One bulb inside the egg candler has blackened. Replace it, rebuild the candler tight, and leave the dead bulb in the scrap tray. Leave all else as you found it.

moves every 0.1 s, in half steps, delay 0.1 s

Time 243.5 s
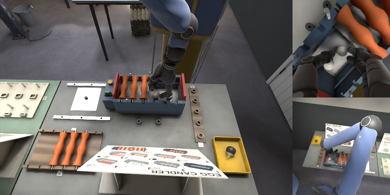C556 R514666371473596500424479562035t500470676i515527678m485528678e468500382

R508500501533408517500e592490487
R504498502535410510500
R503498503534414502500
R497498503532418494500
R496496501529420485500e469484516
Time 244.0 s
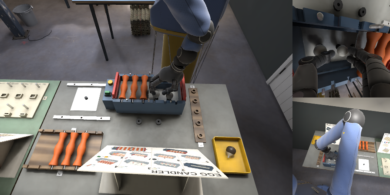C556 R514666372465594502407466484035t500470676i515527678m485528678e481496382

R494496502526422481500
R493498504523422478500
R491502502520422477500
R493504501517422477500e433496521
R494502502514424480500
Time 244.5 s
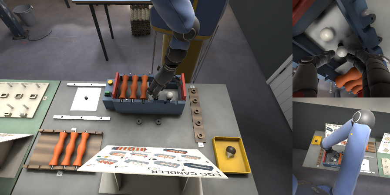C556 R512667372484599503449494414035t500470676i515528678m485528678e466493387

R498500501507452486500
R503498500502484493500
hold
hold
R501498502t500503500i500497500m500496500
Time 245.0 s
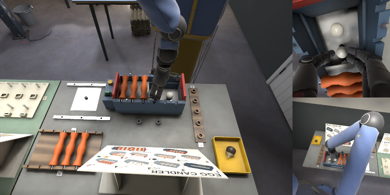C556 R512667372489599503468500405035t500470676i515527678m485528678e460492389

Rt500509500i500496500m500495500
Rt500504500i500496500m500495500
Rt500504500i500496500m500495500
Rt500503500i500496500m500495500
Rt500501500i500499500m500499499
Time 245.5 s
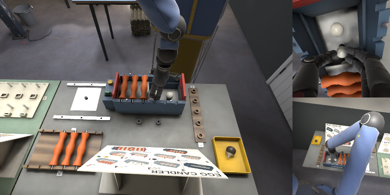C556 R512667372489599503468500405022t500477676i515521678m485522679e460492389

Rt500502499i500499499m500497498
Rt500503498i500499499m500496498
Rt500504499i500498500m500495499
R504498502500502503500i500498500e498508494
R504500502500504503500e492518491
R504500502498512504500i500497499e480530489
R506500500495524507500e483532486
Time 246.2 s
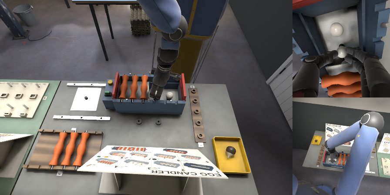C556 R512667372488599503466499406020t500479676i515521678m485522678e458495388

R507502502491548513500t500503499m500495499e479558473
R511502501487572522500e478594456
R511504501481582524500e506580455
R511504501478582524500
R511504501476580524500
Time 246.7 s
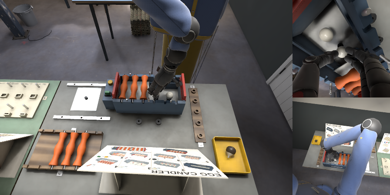C556 R513667372474597503422481441017t500481675i515520677m485521678e459510379

R510504502472582519500
R507502502466584513500
R503502503466586506500m500494498e503518492
R500500503463586497500t500501500i500496499m500493498
R497500503464590489500t500500501i500497499m500495498
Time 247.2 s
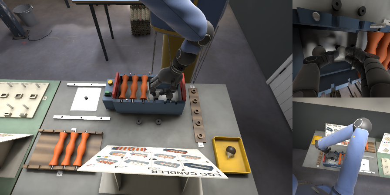C556 R513668371465594501410467529017t500482675i515521677m485522679e463515376

R495500504466596482500
R494500502471598475500t500501500e389528530
R493500501474600473500
R493500501478602474500
R496500501482604479500e407536536
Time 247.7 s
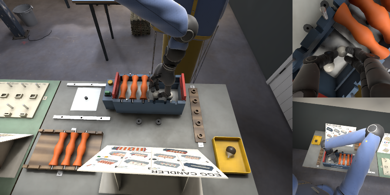C556 R512667371483599499462495592018t500480676i515521677m485520677e436522384

R498500501485602486500
R501502502488596495500e474524507
R501502502490590504500
R504502502489586509500e528508481
R507502502489584512500
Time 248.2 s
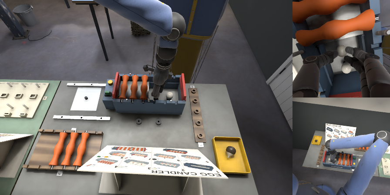C556 R511667371487599498556510582018t500479676i515521677m485519677e433526385

R507502502487584516500
R507502502486584517500e558506469
R505502503482584516500
R504500505481584511500e549484484
R504500505480586507500i500498500m500498500e543470492
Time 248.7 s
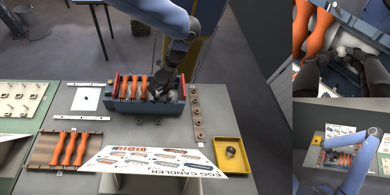C556 R512668371473596500595527516018t500479676i515520677m485518677e446525378

R503500503479590503500
R500500503478594496500t500504499
R498500504478598487500e433528521
R497500505480600483500
R497500505481600482500m500497499
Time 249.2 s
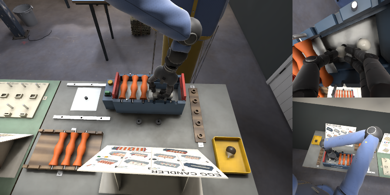C556 R512668372479598503576518437016t500480676i515519677m485519678e437528382

R498500504486600483500t500502499i500498499m500495498e415538536
R500502503492568488500i500497499
R503502503496526495500t500500501
hold
hold
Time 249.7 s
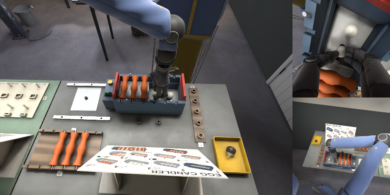C556 R511667372490599503528505404015t500482675i515519677m485519678e426532387

R504498502502496499500m500496499
R503496503502494499500t500500499i500499500m500498500
R504494505501486502500t500500499i500501500m500501500
R505492503503472503500t500498500i500503500m500503500
R508492501508442509500e541478483
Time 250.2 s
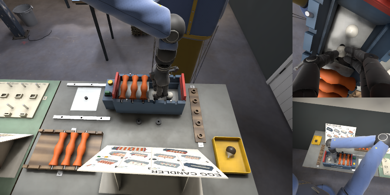C556 R511666372489599503539507408015t500481675i515519677m485520678e428531386

R508496501513412515500t500497501e570468471
R510498499517400517500t500497501i500501501
R510500499520400517500t500497501i500501501
R506498500522402513500e564476479
R503498500522404507500
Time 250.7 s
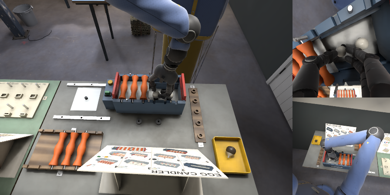C556 R513666372473596502593526476022t500477676i515522678m485522678e447523379

R501498502521408500500t500499500e511486501
R498498501522412494500
R497496500519414489500e460490521
R497496500515418484500
R497496503514418483500e438498532
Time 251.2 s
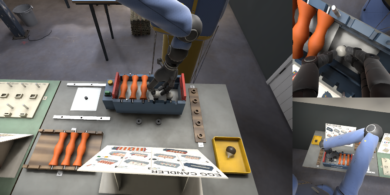C556 R512666371480598499579517558023t500477677i515522678m485522678e442519382

R498498501511418485500
R500498500509418487500
R501498502509416492500e465498520
R501498502509412498500
R506498500510406505500e514484498
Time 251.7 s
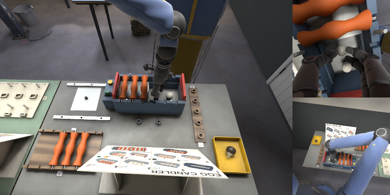C556 R512666371491600497521505598023t500477677i515522678m485522678e433518388

R508498501513402512500
R513498502517400520500e579472472
R514500501521400524500e607470465
R513500500525400526500e616474466
R513500502529400525500e613482471
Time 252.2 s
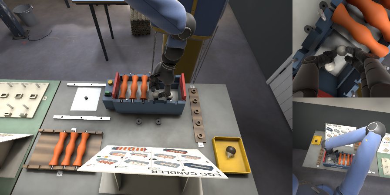C556 R513667371477597500434485573023t500477677i515522678m485522678e456510381

R508500503533404519500e596484480
R507500502535410512500
R503498500535412504500
R498498501532416494500
R497496503529420488500e471484515
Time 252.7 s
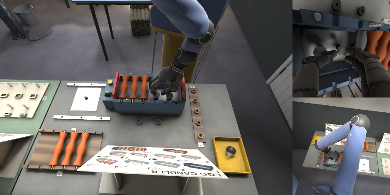C556 R514667371465594502407466487023t500476677i515522678m485522678e470506379

R495496504527422482500
R494500502524422479500
R491502502520422477500e427496526
R493502501517422477500e429496527
R494500502514422477500
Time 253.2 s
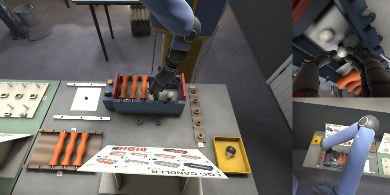C556 R513667372481598503440490421023t500477677i515522678m485522678e455503385

R497500503510444484500
hold
R503498500502496499500
hold
hold
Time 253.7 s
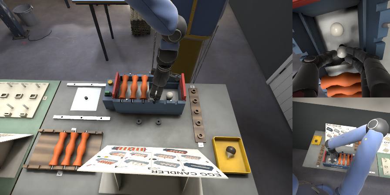C556 R512668372489599504469500405023t500477677i515522678m485522678e449503388

R503500500498502501500t500502500i500498500m500501500
R504500502498506504500m500499500
R504500502498514504500t500505498i500497499m500497499
R506500500495526507500i500497499m500496499
R507500502492548515500t500504499i500496499m500495499e526520478
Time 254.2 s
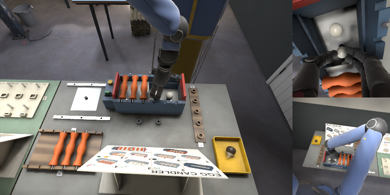C556 R512668372487599503461498408020t500479676i515521678m485522678e451504386

R510500502487570522500
R511500501481578524500
R511502501477580522500t500503499
R510502502474580522500
R507502502470582518500e550518478
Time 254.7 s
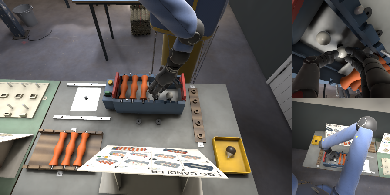C556 R513668372470595502415475455017t500481675i515521678m485522678e466509378

R507504502466582513500
R504502502467584505500
R500500503465586496500
R497500503464590489500e436520508
R495500504467596481500i500495498
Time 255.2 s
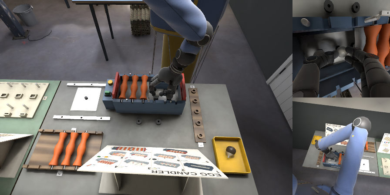C556 R513668371468595500416472547017t500482675i515521678m485521678e462513377

R494500502471598475500t500502499m500495498e383526530
R493498501474600473500t500504499i500494498
R493498501478602474500t500503500i500495499m500497500e385536538
R496502501482602479500
R498502501485600486500t500503499m500498500e439532521
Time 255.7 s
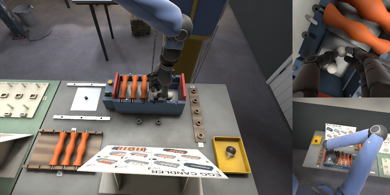C556 R512668371487599498481499598017t500480676i515520678m485519677e435520386

R500502500488594495500
R503502500490590504500
R506502500489588509500e526512481
R506504500489584512500
R507504502486582515500e550506472
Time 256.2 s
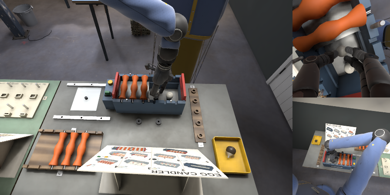C556 R512668371484599498568512572017t500480676i515520678m485519677e437524383

R507502502485584516500
R507502502482586516500
R504502502479588513500e534516478
R503500503478590508500t500504499
R501500504479594500500e484520500
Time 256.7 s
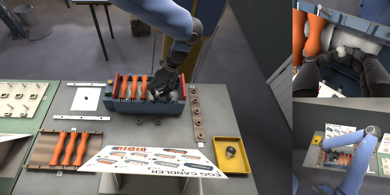C556 R512668371472596501596528496016t500480676i515519678m485518677e447526378

R500500503478596493500m500498499e464512513
R497500503478598487500e444508524
R497500505480600483500
R497502505483602483500e414534535
R498502504487596485500m500497499
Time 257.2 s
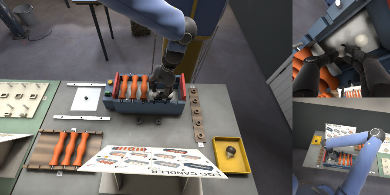C556 R511668372485599503552510416014t500482675i515519678m485520677e432530384

R500502503492560491500i500497499
hold
hold
R504502502502500499500
hold
